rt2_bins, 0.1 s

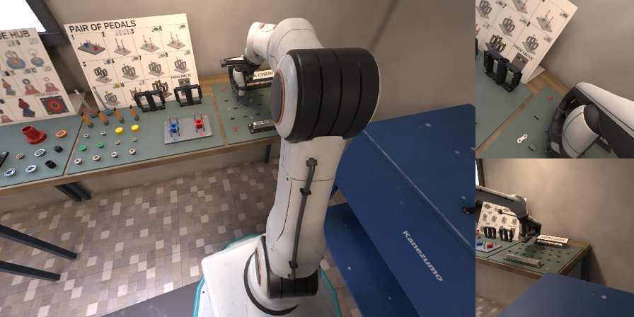R 698 -142 28, 4 5 -100, 100 -4 4, 0, tips 25 56 153, 27 76 155, 9 63 92, -14 60 82, -29 57 75. Base. Camera 12 109 510, 59 -21 -78, -36 -93 -1

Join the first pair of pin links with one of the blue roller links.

0 128 128 128 128 128 128 255 128 127 129 127 131 129 128 128 132 128 127 132 127 128 131 128 128 128
